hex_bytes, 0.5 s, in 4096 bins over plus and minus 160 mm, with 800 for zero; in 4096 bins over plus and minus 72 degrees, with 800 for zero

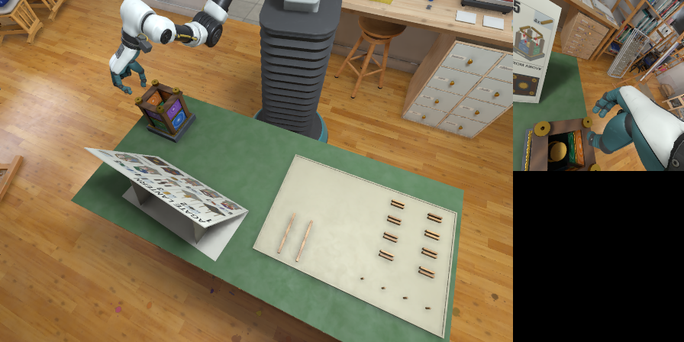R -430 597 649, 0 100 -1, -88 0 -47, 33, tips 15 23 124, 24 71 125, 6 71 125, -10 40 66, -21 39 59. Base. Camera 823, -3 88 47, 100 4 0

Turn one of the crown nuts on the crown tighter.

86C5E877B8017F7446A2B800800800800800800800800800800800800800800800800800800
